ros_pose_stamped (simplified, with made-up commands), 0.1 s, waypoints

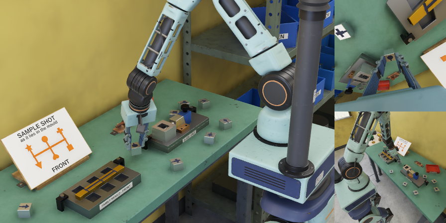R 487 97 70, 32 -20 -93, 53 85 0, 33. Base. Camera -508 1223 987, 53 -70 -47, -80 -60 -3
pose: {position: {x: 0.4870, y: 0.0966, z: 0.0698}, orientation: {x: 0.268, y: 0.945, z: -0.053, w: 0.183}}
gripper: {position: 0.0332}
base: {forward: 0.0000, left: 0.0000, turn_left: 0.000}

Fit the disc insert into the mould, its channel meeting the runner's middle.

pose: {position: {x: 0.4885, y: 0.1020, z: 0.0857}, orientation: {x: 0.333, y: 0.923, z: -0.066, w: 0.179}}
gripper: {position: 0.0221}
base: {forward: -0.0003, left: -0.0003, turn_left: 0.000}
